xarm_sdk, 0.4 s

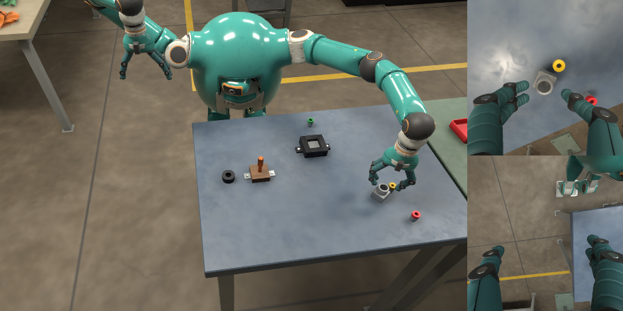R 305 -317 252, 0 0 -100, 0 100 0, 126, tips 0 -75 146, 12 74 147, -12 74 147. L 649 409 76, 0 0 -100, 50 87 0, 50, tips 0 34 146, 12 -33 147, -12 -33 147. Base. Camera 1249 -85 912, -66 3 -75, 5 100 0
right.set_servo_cartesian([304.6, -316.9, 252.3, 180.0, 0.0, 180.0])
right.set_gripper_position(850)
right.move_thumb(0.0, -74.9, 145.6)
right.move_index(11.5, 73.6, 146.7)
right.move_middle(-11.5, 73.6, 146.7)
left.set_servo_cartesian([648.7, 409.1, 76.4, -179.9, 0.1, 150.2])
left.set_gripper_position(337)
left.move_thumb(0.0, 34.1, 145.7)
left.move_index(11.5, -33.0, 146.7)
left.move_middle(-11.5, -33.0, 146.6)
base.move(0.0, 0.0, 0.0)

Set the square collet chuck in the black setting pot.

right.set_servo_cartesian([304.6, -317.0, 252.4, 180.0, 0.0, 180.0])
left.set_servo_cartesian([646.5, 409.1, 62.8, -179.9, 0.1, 150.0])
left.set_gripper_position(267)
left.move_thumb(0.0, 29.1, 145.7)
left.move_index(11.5, -28.0, 146.7)
left.move_middle(-11.5, -28.0, 146.7)
base.move(0.1, -0.1, 0.0)
